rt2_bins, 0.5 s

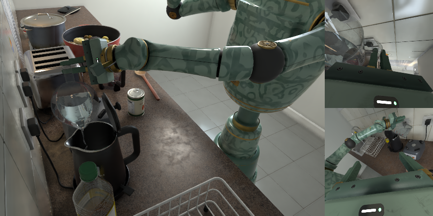R 345 -186 1442, 47 77 -43, 75 -61 -27, 110. L 759 33 1278, 83 -47 -29, 3 -48 88, 10. Camera 741 645 1588, -32 -72 -61, -93 36 6

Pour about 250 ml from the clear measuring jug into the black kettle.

0 128 128 128 128 128 128 0 127 135 133 114 127 128 254
